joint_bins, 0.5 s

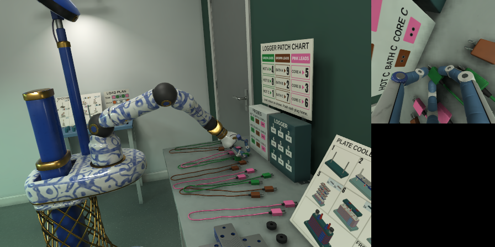R joints 30 65 50 95 58 -38 96, 727 15 20, 69 -6 -73, -72 7 -69, 25, tips 0 -20 147, 19 9 147, -19 9 147. Torso joints 528. Base. Camera 257 -1191 547, 14 95 -26, 98 -18 -10

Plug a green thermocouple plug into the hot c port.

128 128 128 128 128 128 128 0 128 142 118 109 117 112 147 117 112 128 128 128 128
